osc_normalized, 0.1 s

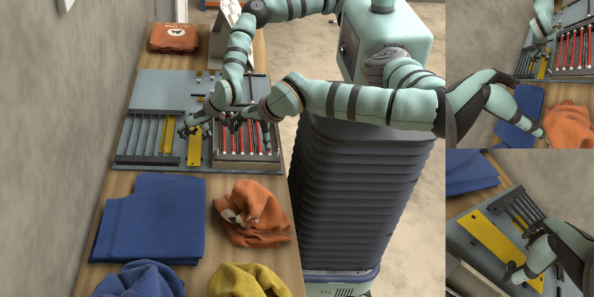R 536 86 41, 0 0 -100, 100 -1 0, 32, tips 13 9 91, 13 70 92, 5 37 62. L 392 333 261, 0 0 -100, -77 64 0, 81, tips 13 10 103, 18 -89 104, 3 -90 105. Base. Camera 500 1143 927, -4 -75 -66, -100 1 5

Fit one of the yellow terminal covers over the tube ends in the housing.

[-0.002, -0.004, -0.047, 0.000, 0.000, 0.000, 0.20, 0.000, 0.000, 0.000, 0.000, 0.000, 0.000, 0.000, 0.000, 0.000, 0.000, 0.000, 0.000, 0.000, 0.000, 0.000, -1.00, 0.000, 0.000, 0.000, 0.000, 0.000, 0.000, 0.000, 0.000, 0.000, 0.000, 0.000, 0.000]
